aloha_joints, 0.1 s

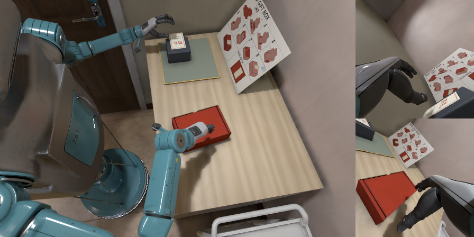R joints 83 30 -91 106 43 -59 57, 510 -24 977, 8 5 -100, 85 52 9, 96, tips 16 -12 123, 21 106 124, 4 106 125. L joints -13 32 30 85 -10 30 51, 453 564 978, 93 7 -37, -37 -8 -93, 61, tips 15 -9 125, 21 -85 125, 4 -85 126. Torso joints 346. Base. Camera 413 -300 1704, 5 45 -89, 100 -9 1
[-0.230, 0.558, 0.525, 1.486, -0.171, 0.522, 0.893, 0.63, 0.015, -0.009, 0.125, 0.021, -0.085, 0.125, 0.004, -0.085, 0.126, 1.453, 0.517, -1.588, 1.854, 0.758, -1.029, 0.991, 1.00, 0.016, -0.012, 0.123, 0.021, 0.106, 0.124, 0.004, 0.106, 0.125, 0.346, 0.000, 0.000, 0.000]

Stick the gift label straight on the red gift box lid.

[-0.296, 0.532, 0.611, 1.454, -0.203, 0.639, 0.891, 0.63, 0.015, -0.009, 0.125, 0.021, -0.084, 0.125, 0.004, -0.085, 0.125, 1.452, 0.517, -1.589, 1.854, 0.755, -1.029, 0.992, 1.00, 0.015, -0.012, 0.123, 0.021, 0.107, 0.124, 0.004, 0.106, 0.126, 0.347, 0.000, 0.000, 0.000]
